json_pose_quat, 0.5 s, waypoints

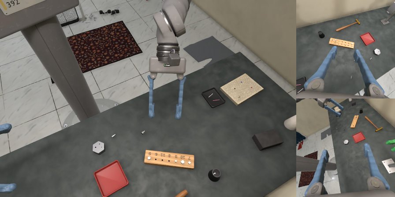R 515 -259 218, 14 77 -62, 92 -34 -21, 124. L 624 124 140, 50 -48 -72, -69 -72 0, 60. Camera 848 -91 667, -46 33 -82, 63 78 -4
{"right": {"position": [0.515, -0.259, 0.218], "rotation": [0.320, -0.763, -0.477, -0.295], "gripper": 0.124}, "left": {"position": [0.624, 0.124, 0.140], "rotation": [0.139, 0.860, -0.346, 0.349], "gripper": 0.060}}

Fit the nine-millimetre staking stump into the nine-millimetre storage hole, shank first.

{"right": {"rotation": [0.320, -0.764, -0.477, -0.294]}, "left": {"position": [0.603, 0.174, 0.178], "rotation": [0.130, 0.870, -0.352, 0.320]}}
